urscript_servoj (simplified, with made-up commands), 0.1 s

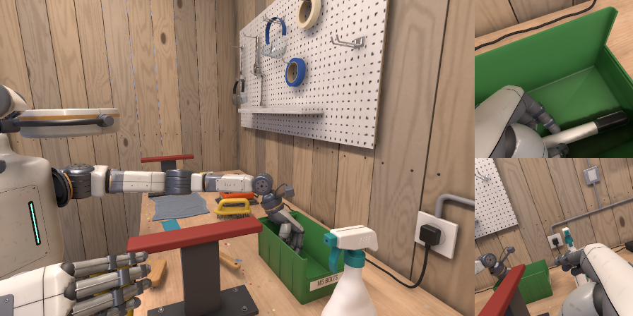R joints 37 32 -11 112 -91 61 -148, 450 -32 1127, -12 91 -41, 90 27 35, 96, tips 15 -12 123, 21 106 124, 4 106 125, -13 107 122, -28 104 102. L joints 79 45 -67 34 -102 66 -135, 603 405 924, 6 -49 -87, -64 -69 34, 4, tips 16 -34 124, 15 -61 125, 7 -45 63, -10 -43 56, -22 -42 51. Torso joints 552. Camera 745 -219 1342, -42 88 -20, 90 43 -2
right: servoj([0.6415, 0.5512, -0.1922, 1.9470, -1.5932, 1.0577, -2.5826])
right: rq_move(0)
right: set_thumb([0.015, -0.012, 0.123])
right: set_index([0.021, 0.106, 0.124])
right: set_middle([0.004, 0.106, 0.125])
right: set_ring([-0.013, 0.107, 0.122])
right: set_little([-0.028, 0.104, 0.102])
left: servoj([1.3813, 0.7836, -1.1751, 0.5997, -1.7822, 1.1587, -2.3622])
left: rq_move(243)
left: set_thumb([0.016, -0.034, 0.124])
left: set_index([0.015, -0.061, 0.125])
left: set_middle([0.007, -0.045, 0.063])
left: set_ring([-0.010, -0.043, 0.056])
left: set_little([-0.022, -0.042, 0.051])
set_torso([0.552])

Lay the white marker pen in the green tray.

right: servoj([0.6408, 0.5510, -0.1921, 1.9468, -1.5928, 1.0575, -2.5835])
left: servoj([1.3560, 0.7775, -1.1734, 0.5892, -1.7761, 1.1315, -2.3696])
left: rq_move(255)
left: set_thumb([0.017, -0.041, 0.122])
left: set_index([0.017, -0.054, 0.122])
left: set_little([-0.021, -0.041, 0.051])
